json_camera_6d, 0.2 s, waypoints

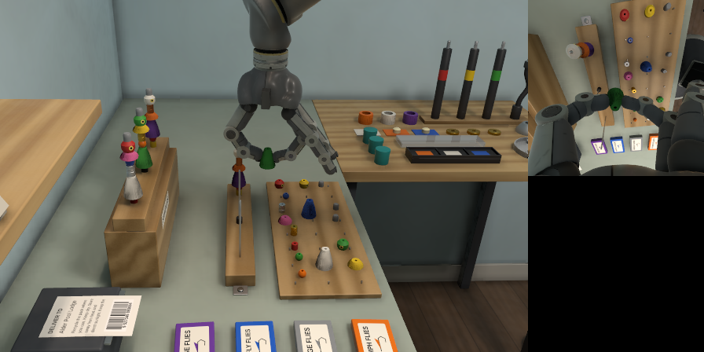R 8 -32 951, -2 89 46, 99 7 -10, 16, tips 0 -22 158, 30 118 163, 0 18 160, -30 116 164. Camera 538, 2 -89 -45
{"arm": {"position": [0.008, -0.032, 0.951], "rotation": [0.124, -0.453, 0.883, 0.992, 0.073, -0.102], "gripper": 0.016, "thumb": [0.000, -0.022, 0.158], "index": [0.030, 0.118, 0.163], "middle": [0.000, 0.018, 0.160], "ring": [-0.030, 0.116, 0.164]}}

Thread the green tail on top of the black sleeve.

{"arm": {"position": [-0.023, -0.035, 0.926], "rotation": [0.122, -0.450, 0.885, 0.992, 0.074, -0.099], "gripper": 0.014, "thumb": [0.000, -0.021, 0.157], "index": [0.030, 0.119, 0.162], "middle": [0.000, 0.015, 0.159], "ring": [-0.030, 0.115, 0.164]}}
